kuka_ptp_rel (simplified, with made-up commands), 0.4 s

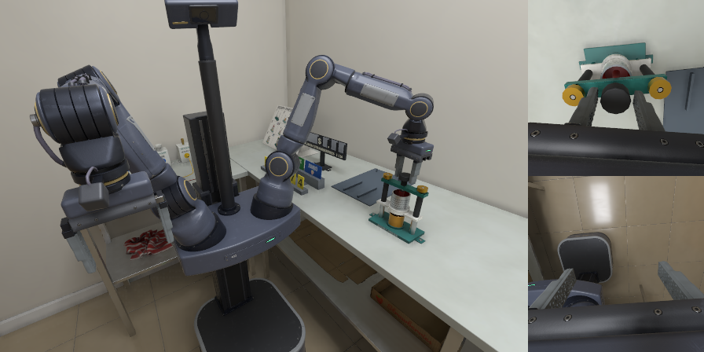R joints 18 -2 17 92 -20 89 0, 365 -316 314, 0 0 -100, 0 -100 0, 110. L joints 38 8 6 90 -19 72 -128, 364 479 207, 0 0 -100, -98 19 0, 46. Torso joints 523. Base. Camera 764 -275 588, -79 44 -43, 51 86 -6

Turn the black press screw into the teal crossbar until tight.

R: PTP_REL {A1 0.02, A2 -0.08, A3 -0.02, A4 0.06, A5 0.03, A6 -0.02, A7 -0.04}
L: PTP_REL {A1 -1.73, A2 -4.70, A3 0.94, A4 -3.39, A5 0.68, A6 8.44, A7 -0.03}
